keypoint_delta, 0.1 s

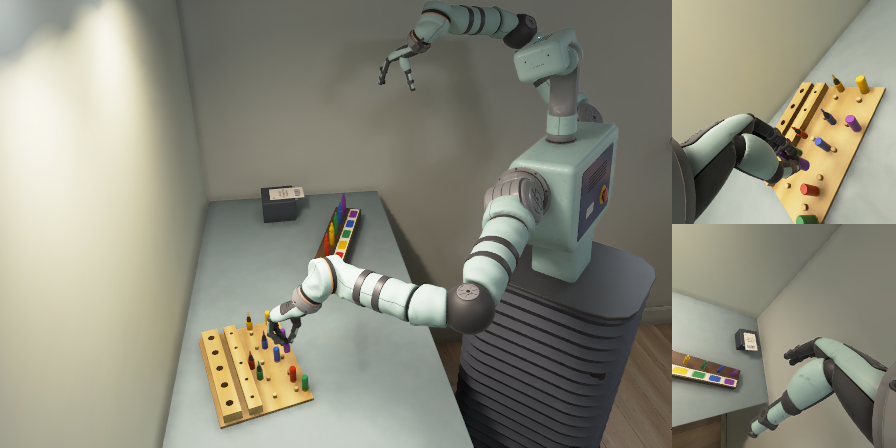R 158 438 1477, 0 100 0, -78 0 63, 81, tips 13 -10 103, 18 89 104, 3 90 105. L -125 830 908, 0 100 0, 100 0 3, 4, tips 13 -29 104, 20 -46 105, 5 -45 105. Base. Camera 934, -1 51 86, 100 2 0

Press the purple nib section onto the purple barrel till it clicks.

R500500500 L510485550496500500505500502t501494499i499503499m500503499 B500500500
